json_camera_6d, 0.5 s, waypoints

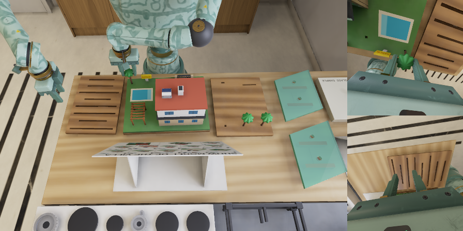R -425 -78 866, 2 50 87, -11 -86 49, 38. L -193 -186 1003, 2 49 87, -100 4 0, 41. Base. Camera 878, -2 -49 -87
{"right": {"position": [-0.425, -0.078, 0.866], "rotation": [-0.993, 0.109, -0.040, -0.114, -0.862, 0.494], "gripper": 0.038}, "left": {"position": [-0.193, -0.186, 1.003], "rotation": [0.031, 0.869, -0.493, -0.999, 0.038, 0.005], "gripper": 0.041}, "base": [0.000, 0.000, 0.000]}

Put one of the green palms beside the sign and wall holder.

{"right": {"position": [-0.425, -0.079, 0.866], "rotation": [-0.993, 0.109, -0.040, -0.114, -0.862, 0.494], "gripper": 0.038}, "left": {"position": [-0.193, -0.179, 1.013], "rotation": [0.031, 0.872, -0.488, -0.999, 0.034, -0.002], "gripper": 0.036}, "base": [0.000, 0.000, 0.000]}
